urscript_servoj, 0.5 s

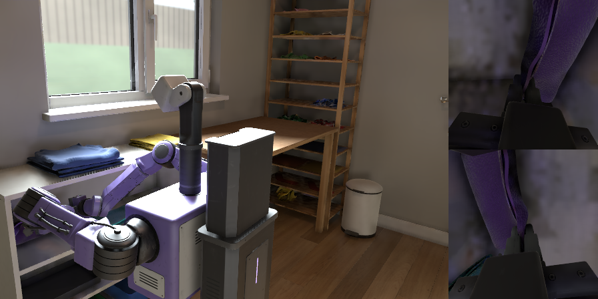R joints 111 1 30 74 -153 -44 66, 758 -57 601, 95 13 -29, 29 -2 96, 9. L joints 101 7 47 68 -137 -62 41, 769 90 603, 95 13 -28, -29 3 -96, 9. Torso joints 379. Base. Camera -541 738 1243, 53 -81 -25, -83 -56 3
servoj([1.9340, 0.0239, 0.5217, 1.3001, -2.6650, -0.7717, 1.1483]) # right
rq_move(231) # right
servoj([1.7648, 0.1245, 0.8177, 1.1938, -2.3931, -1.0770, 0.7222]) # left
rq_move(232) # left
set_torso([0.379])
set_base([0.000, 0.000, 0.0000])

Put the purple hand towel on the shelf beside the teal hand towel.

servoj([1.9594, 0.0399, 0.5260, 1.4120, -2.6264, -0.8100, 1.1591]) # right
rq_move(254) # right
servoj([1.7726, 0.1777, 0.8328, 1.3238, -2.3695, -1.1428, 0.7388]) # left
rq_move(233) # left
set_torso([0.380])
set_base([0.000, 0.000, 0.0002])
